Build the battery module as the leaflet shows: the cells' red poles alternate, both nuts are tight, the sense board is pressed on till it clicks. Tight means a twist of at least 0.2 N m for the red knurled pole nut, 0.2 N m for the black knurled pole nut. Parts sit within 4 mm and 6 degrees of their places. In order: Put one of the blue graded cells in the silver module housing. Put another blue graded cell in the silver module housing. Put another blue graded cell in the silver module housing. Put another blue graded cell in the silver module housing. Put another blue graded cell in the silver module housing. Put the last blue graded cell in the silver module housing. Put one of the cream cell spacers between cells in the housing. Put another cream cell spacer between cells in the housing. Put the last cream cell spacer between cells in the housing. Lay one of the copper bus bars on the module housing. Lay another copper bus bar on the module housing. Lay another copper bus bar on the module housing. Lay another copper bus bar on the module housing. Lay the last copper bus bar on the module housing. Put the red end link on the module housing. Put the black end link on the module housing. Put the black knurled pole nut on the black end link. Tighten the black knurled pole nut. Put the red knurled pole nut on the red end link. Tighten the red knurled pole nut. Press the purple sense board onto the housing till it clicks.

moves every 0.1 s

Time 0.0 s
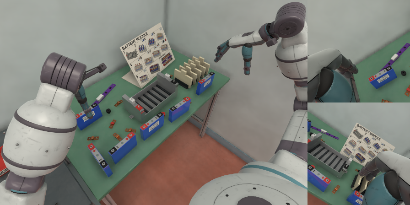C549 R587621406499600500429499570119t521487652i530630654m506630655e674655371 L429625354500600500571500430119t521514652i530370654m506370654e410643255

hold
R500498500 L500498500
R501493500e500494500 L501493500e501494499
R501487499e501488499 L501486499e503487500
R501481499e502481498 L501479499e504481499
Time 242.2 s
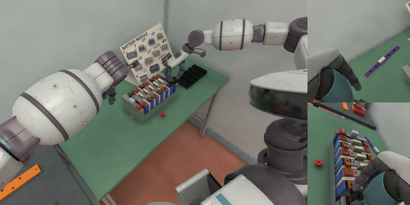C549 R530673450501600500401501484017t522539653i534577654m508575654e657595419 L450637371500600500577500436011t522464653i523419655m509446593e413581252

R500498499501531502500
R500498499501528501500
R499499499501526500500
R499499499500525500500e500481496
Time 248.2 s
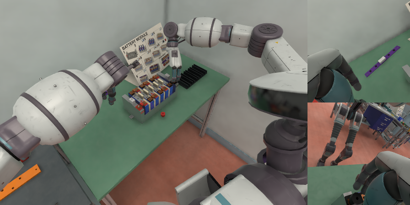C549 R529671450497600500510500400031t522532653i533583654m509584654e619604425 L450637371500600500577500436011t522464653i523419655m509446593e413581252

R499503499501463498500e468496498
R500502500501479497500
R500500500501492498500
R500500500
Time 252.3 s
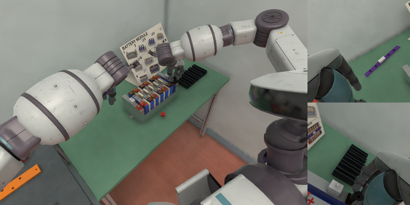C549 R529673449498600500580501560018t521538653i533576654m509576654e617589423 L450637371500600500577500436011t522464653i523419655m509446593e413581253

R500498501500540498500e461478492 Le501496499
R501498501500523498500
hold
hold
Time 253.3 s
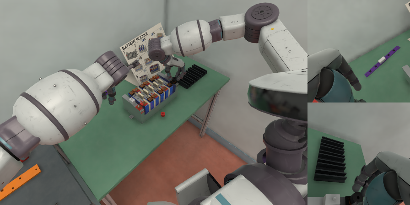C549 R529673449500600501596500528022t521535653i534577654m509578655e607583421 L450637371500600500577500436011t522464653i523419655m509446593e413580252

R500495500499474500500t500501500i500501500m500501500e514485498
R500495499499459500500t500498500i500503500m500503500e525482498
R500495499500449501500t500496500i500505500m500506500e537483498
R501496499500445501500e548486498
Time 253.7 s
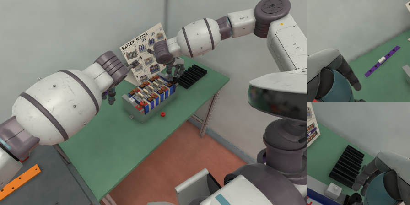C549 R528671449500600500569500572026t521534653i534581654m509581655e616577421 L450637371500600500577500436011t522464653i523419655m509446593e413580252

R501498499500444501500e553494498
R501499499500444501500e559499497
R502501499499444502500t501500500i500501501e562504495 Le500503502
R502500500499445502500
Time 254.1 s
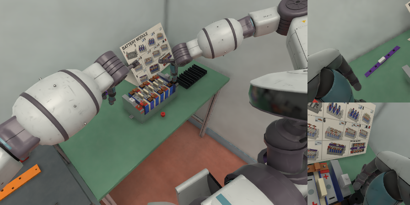C549 R529670449501600500497500600031t521532653i534583654m509584655e637575419 L450637371500600500577500436011t522464653i523419655m509446593e413581252

R502500500500447502500e555510492
R501500500500453502500e544505491
R501499500499460502500e530496491
R501501500499464502500
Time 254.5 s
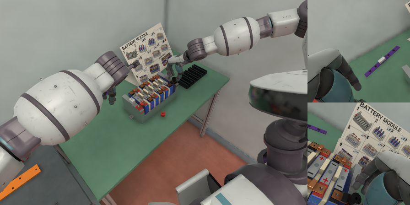C549 R530671449501600501435500576031t521532653i534584655m509584655e654576416 L450637371500600500577500436011t522464653i523419655m509446593e413582252

R499498501499467502500e515497495
R501501501499471501500
R500499502499473501500e509514501
R500500502499474501500e511528504
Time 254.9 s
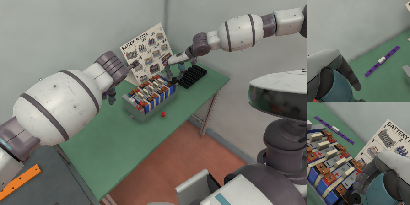C549 R529670449501600501409500541031t521532653i534584655m509584655e658577415 L450637371500600500577500436011t522464653i523419655m509446593e413581252

R500501501499473501500
R501501501499472501500
R500501500499471501500
R500501500498471501500
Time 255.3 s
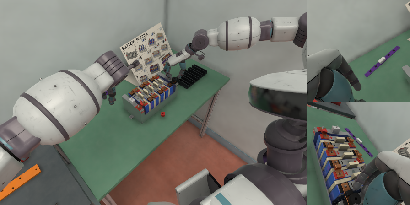C549 R530670449500600501400500502031t521532653i534584655m509584655e660590417 L450637371500600500577500436011t522464653i523419655m509446593e413581252

R500500501498468500500e486525508
R500501501499463500500
R499501501499458500500e467519511
R499501500499452499500
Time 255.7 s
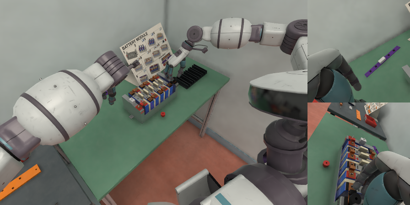C549 R530670450499600501412500453031t521532653i534584655m509584655e652600421 L450637371500600500577500436011t522464653i523419655m509446593e413581252

R498500500499446499500e446513511
R498502499499444499500
R498502500499444499500e436505507
R499503500500444498500
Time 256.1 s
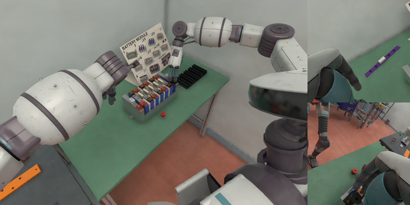C549 R530671450498600500470500405031t521532653i534584655m509584655e630604425 L450637371500600500577500436011t522464653i523419655m509446593e413581252

R499504499500445498500e444498500
R498505499500452498500e454496498
R498503499501463498500e467495498
R500502499501479498500
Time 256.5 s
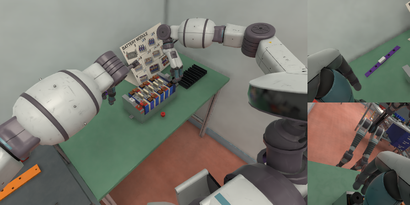C549 R529672449498600500536501407031t521532653i534584655m509584655e613603425 L450637371500600500577500436011t522464653i523419655m509446593e413581252

hold
R501500500500498499500
hold
R499500500
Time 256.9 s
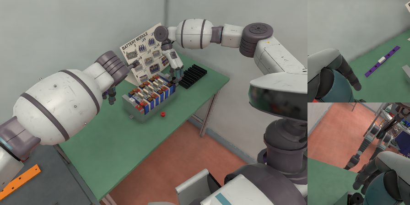C549 R530672449499600500543500410031t521532653i534584655m509584655e611603425 L450637371500600500577500436011t522464653i523419655m509446593e413581252

Rt500502500i500496500m500498500
R499501500t500506500i500493500m500495500
R500502501i500493500m500495500
Rt500505500i500493500m500494500
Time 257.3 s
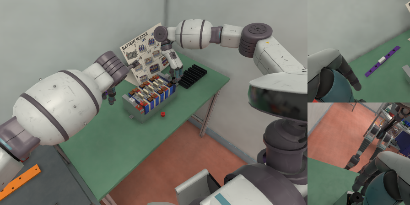C549 R529673449499600500543500410022t521536654i534578655m509580655e610604424 L450637371500600500577500436011t522464653i523419655m509446593e413581252

R500502500500503500500t500499500i500498499m500495500
R500502500500515500500m500494500
R500502500500530500500t501506499i499494499m500498499e520503502
R501501501500545500500t502516496i498490498m500496497
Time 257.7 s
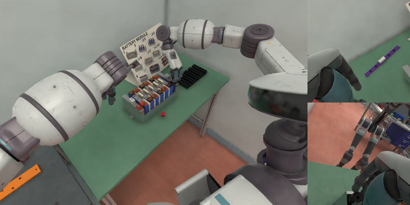C549 R529673449500600500524500403020t521535654i534576655m509576655e614605425 L450637371500600500577500436011t522464653i523419655m509446593e413581252

R502500501500555500500t503525492i498487496m499492495e550502501
R502501501500560501500t503526492i498485495m499490495e562500498
R502500500500561501500e567495494
R502500500500559502500t505524492
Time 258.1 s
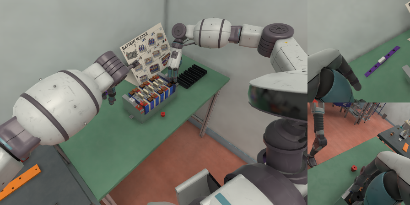C549 R529673450502600501445502416017t519538653i535575655m508576654e636604424 L450637371500600500577500436011t522464653i523419655m509446593e413581252

R501500500500555502500e560489488
R501500499500548502500
R501500499500542502500e537482489
R501500499500538502500
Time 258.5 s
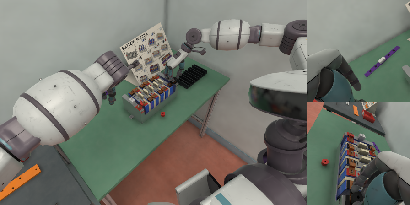C549 R529673450502600500404501472017t519538653i535575655m508576654e655598420 L450637371500600500577500436011t522464653i523419655m509446593e413581252

R500500499501535502500e519473491
R500500499501531501500
R500499499501527501500
R500500499500526501500t507524492i496486495
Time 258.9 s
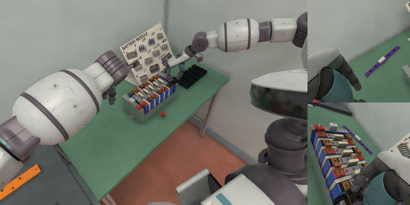C549 R529673450500600500401500517017t519538653i535575655m508576654e660588417 L450637371500600500577500436011t522464653i523419655m509446593e413581252

R499500498501526500500e499484497
R499500498501528499500e503499499
R499500498501530500500e504517502
R499500499501531500500e502528505
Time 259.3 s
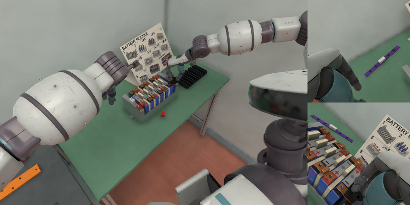C549 R529673450500600500416500554017t519538653i534575655m508576654e661587417 L450637371500600500577500436011t522464653i523419655m509446593e413581252

R499499499501531500500
R498500499501536500500
R498500499501542499500
R498500499500548499500e459495511
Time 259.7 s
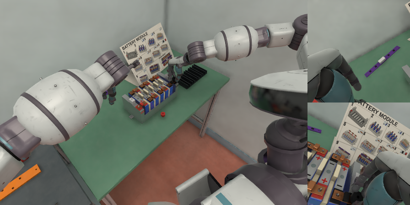C549 R530673450499600500453500588017t520538653i534575655m508575654e656593419 L450637371500600500577500436011t522464653i523419655m509446593e413581252

R497500499500554499500
R497500500501559498500e436496511
R497500500501561497500t508524492i497485495m500491497 Le500499500
R497500501501561498500e433503506
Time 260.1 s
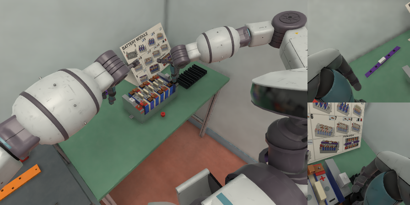C549 R529673449498600500532501595017t520538653i534575655m508575654e634592423 L450636371500600501577500436011t522464653i523419655m509446593e413580252

R498501500500561498500t504524492i498486495m500490496e434492501
R498500501500558497500e438474495
R498500501500550497500e446470492
R499499501500537498500e463481493 Le501498500
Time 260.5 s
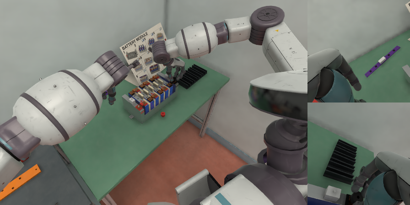C549 R529673449499600501590501543016t518538653i535574655m509576654e611585422 L450637371500600500577500436011t522464653i523419655m509446593e413581252

R499499501500520499500
R500500501500507499500t508523493
hold
hold
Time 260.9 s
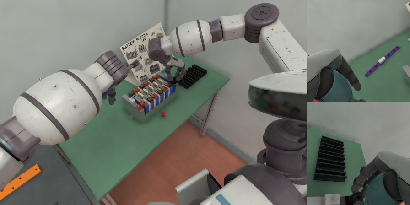C549 R529673449499600501597500526016t517539653i535574655m509576654e606584421 L450637371500600500577500436011t522464653i523419655m509446593e413581252

R500499501t505515496i497492497m500493497
R500498501t501504499i499498499m500498499
Rt500499500i501500500m500501500
R500497500500498500500i501500500
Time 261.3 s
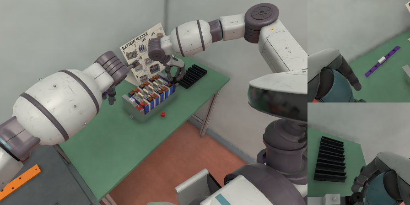C549 R529673449500600501597500526019t517537653i535575655m509577654e606584421 L450637371500600500577500436011t522464653i523419655m509446593e413581252

R500496500500486500500i500501500m500501500
R500495500500471500500t501500500e517487499
R500495500500456500500t500497500i499504500m500503500e528482498 Le499502500
R500494500500446501500t501494500i499508500m500506500e541482498
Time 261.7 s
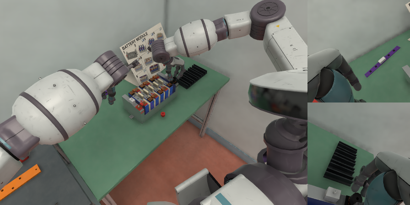C549 R528671450500600501581500559022t517536653i535577655m509579655e612579421 L450636371500600500577500436011t522464653i523419655m509446593e413580252

R501498499499440501500t503496500m500505500e552488498
R501498499500439501500i499504500e558490496
R502500499500440501500
R502500499500441502500e565505493
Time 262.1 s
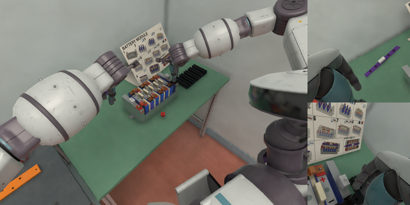C549 R529671449501600500508500600031t520532653i534584655m509584655e634575420 L450637371500600500577500436011t522464653i523419655m509446593e413581252

R502499500500445502500t501500501
R501499499500450502500e550510492
R501499500499456502500e539505492
R501499501499464502500e524498493
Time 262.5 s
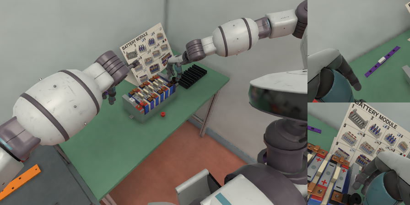C549 R529670449501600501440500580032t521532654i534584655m509584655e653577417 L450636371500600500577500436011t522464653i523419655m509446593e413581252

R501501501499469502500e515495494
R500500501499471502500
R501501501499472501500
R500499502499473501500e509518502
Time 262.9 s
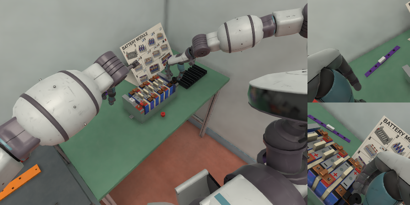C549 R529670449500600501412500547032t521532654i534584655m509584655e658577415 L450637371500600500577500436011t522464653i523419655m509446593e413581252

R500500502499473501500e511535505
R500501501498473501500e511547507
R501501501498473501500e506545506
R500500501499470501500
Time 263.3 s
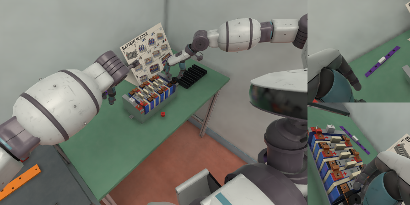C549 R529670450500600501401500510032t521532654i534584655m509584655e661592417 L450636371500600500577500436011t522464653i523419655m509446593e413581252

R500502500499467500500
R499500500499465500500
R500501501499462500500e472519510
R500502501499457500500
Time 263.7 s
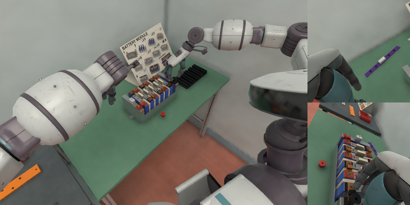C549 R530671450500600501408500461031t521532654i534584655m509584655e655602420 L450637371500600500577500436011t522464653i523419655m509446593e413581252

R499501501499451499500e453513511
R499504500499446499500
R498505499499444499500e437506509
R498506499499450498500e442501505
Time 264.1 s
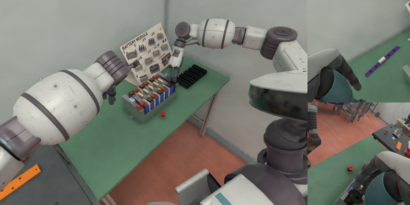C549 R530672450498600500458499409031t521532654i534584655m509584655e635608425 L450637371500600500577500436011t522464653i523419655m509446593e413581252

R498502500500460498500e451494503
R499501499500477498500
R500501499500491498500
hold
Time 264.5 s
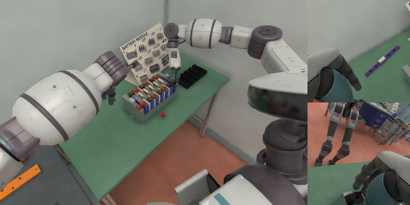C549 R529673449499600500495500400031t521532654i534584655m509584655e622606425 L450637371500600500577500436011t522464653i523419655m509446593e413581252

hold
R500501500t500504500i500497500m500498500
R500502500501500500500t500507500i500493500m500495500
hold
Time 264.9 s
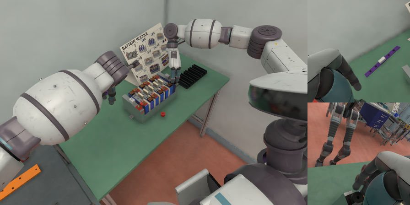C549 R529673450500600500495500400025t521535654i534581655m509582655e622606425 L450637371500600500577500436011t522464653i523419655m509446593e413581252

R501501500t500506500i500493500m501495500
Rt500501499i500498499m501495500
R500501500500503500500m500495500
R500501500500515500500t501509498i499495499m500498499e514499500
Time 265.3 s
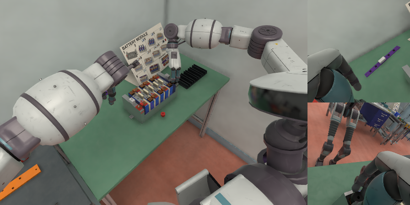C549 R529673449499600501493501400020t521536654i534577655m509577655e622607425 L450637371500600500577500436011t522464653i523419655m509446593e413581252

R501501501500529500500t502518496i498491498m499495497
R501500501500544500500t503525493i498487497m499492496e545497497
R501500500500554500500t504526491i497486495m499490495e558494493
R501500499500556501500e561491490
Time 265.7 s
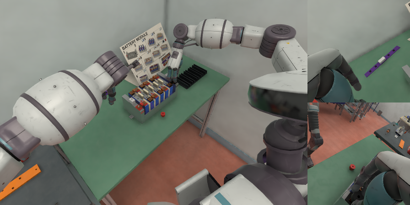C549 R530673450502600501441502419016t521540653i534576655m509577654e638605424 L450637371500600500577500436011t522464653i523419655m509446593e413581252

R501500499500554502500t503524492i497486495e557489488
R500500500500548502500t504524492e546485488
R498499501500541502500m500487495
R498499500500537502500e524479491
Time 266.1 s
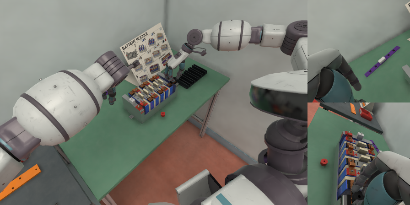C549 R530673449502600500403502475015t520541653i534574655m508577654e656599420 L450637371500600500577500436011t522464653i523419655m509446593e413581252

R499499500501534502500
R499499500501531501500e509472493
R499499500501528501500
R499499500500527501500
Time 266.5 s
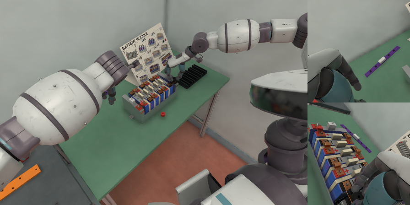C549 R530673449500600500402500520015t521540653i534575655m508576654e660588417 L450636371500600500577500436011t522464653i523419655m509446593e413581252

R499500500500527500500e500490498
R499500500500529500500e502510501
R499499500501531500500e504526504
R499499501501532500500e499529505 Le500500500
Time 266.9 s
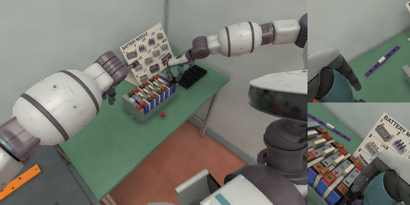C549 R530673449500600500418500558015t521540653i534575655m508577654e661590417 L450637371500600500577500436011t522464653i523419655m509446593e413581252

R499499501501534500500
R498500501500540500500
R498500501500545499500e466499510
R499500501500551499500
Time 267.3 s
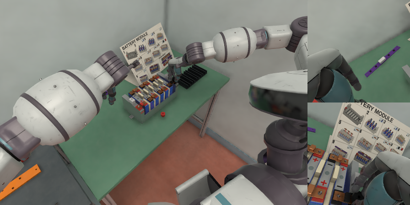C549 R529673449498600499461500592015t520540653i534574655m508577654e654595420 L450637371500600500577500436011t522464653i523419655m509446593e413581252

R499500501500556498500e443497512
R499500502500560498500e436497510
R499500502500561497500
R500500501500561497500t509525492i498490497e435498504
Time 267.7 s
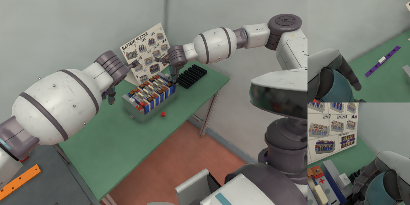C549 R528673449497600500540501592015t514540653i534572654m509578655e632595424 L450636371500600500577500436011t522464653i523419655m509446593e413580252

R502501500500561497500e435476498
R503499499500556497500t515525492i498493497e441464494
R503499498499547497500e453468491 Le500499499
R504500497498531498500t515524493i497494498m499483493e470481493
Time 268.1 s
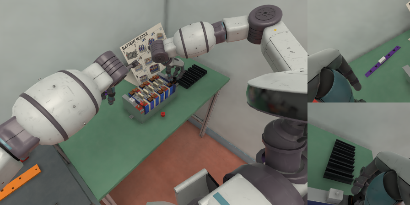C549 R528673450498600501592501538015t516541653i534571653m509580655e610584422 L449637371500600500577500436011t522464653i523419655m509446593e413581253

R503499498499514498500e485491496
hold
R503500498499502499500t514525492
hold
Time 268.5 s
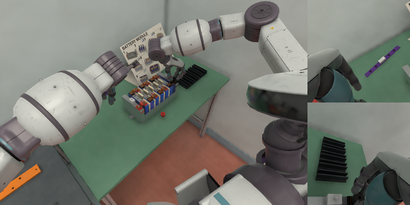C549 R528673450499600502596501527015t516540653i534571654m510579655e606582421 L450637371500600500577500436011t522464653i523419655m509446593e413582252

Rt514524492
Rt507512497i499497499m499493497
R502499498t499500500i500501500m500500501
Rt500499500m500501500
Ri500501500
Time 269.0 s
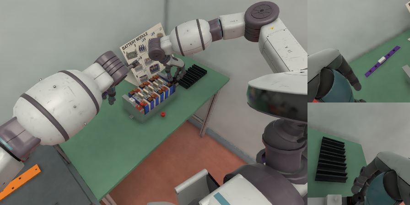C549 R529673450499600501596500526018t514538653i534573654m510580656e606582421 L450637371500600500577500436011t522464653i523419655m509446593e413582252

Rt501500500i500501500m500501499
R501500498t501500500i500502500m500502500
Rt502496500i500506500m500505500
Rt505494500i500511500m500506500
